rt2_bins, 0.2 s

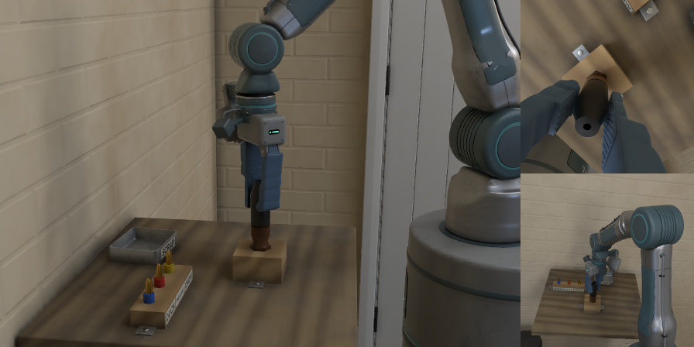R 362 298 123, 0 0 -100, 81 -58 0, 31. Camera -118 1258 449, 43 -87 -25, -90 -44 0

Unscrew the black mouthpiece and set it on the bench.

0 129 130 128 128 128 178 253
